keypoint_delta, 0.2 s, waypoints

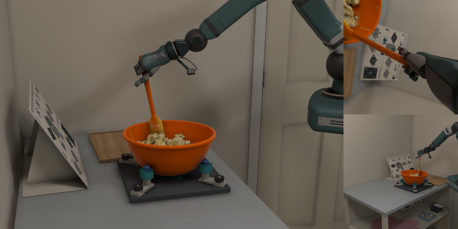R -124 306 1511, -64 56 53, -67 -8 -74, 0, tips 65 96 79, 22 46 57, 5 45 54. Base. Camera 606, 0 28 96, 100 0 0

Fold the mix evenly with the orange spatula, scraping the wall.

R463501463494499495496502493t499500500i500501499m500503497 B500500500
